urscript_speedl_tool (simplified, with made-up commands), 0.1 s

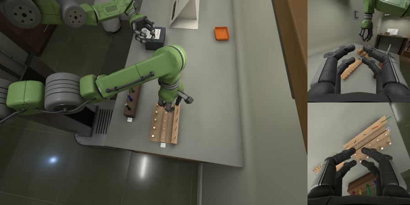R 48 569 220, 9 99 -10, -66 -1 -75, 12, tips 18 -14 146, 18 14 146, -18 14 147, -18 -14 147. L -52 527 551, 44 0 -90, -90 0 -44, 18, tips 18 17 147, 18 -17 147, -18 -17 147, -18 17 146. Base. Camera 716, -4 93 37, 100 5 0

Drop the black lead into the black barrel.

right: speedl(in_tool([0.022, -0.025, 0.138, 0.00, 0.00, 0.00]), a=5)
right: rq_move(231)
right: set_thumb([0.000, 0.000, 0.000])
right: set_index([0.000, 0.000, 0.000])
right: set_middle([0.000, 0.000, 0.000])
right: set_ring([0.000, 0.000, 0.000])
left: speedl(in_tool([0.000, 0.000, 0.000, 0.00, 0.00, 0.00]), a=5)
left: rq_move(220)
left: set_thumb([0.000, 0.000, 0.000])
left: set_index([0.000, 0.000, 0.000])
left: set_middle([0.000, 0.000, 0.000])
left: set_ring([0.000, 0.000, 0.000])
set_base([0.000, 0.000, 0.00])
